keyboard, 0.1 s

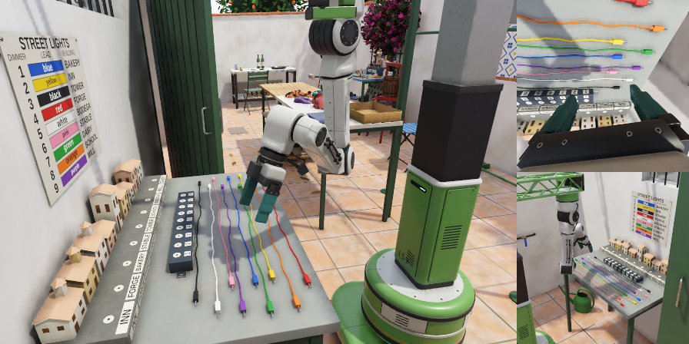R -26 388 704, -37 91 -19, 41 -3 -91, 94. Base. Camera 562, -1 38 92, 100 3 0

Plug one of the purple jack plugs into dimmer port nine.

> a6 f8 s8 k2 e3 l4 x40
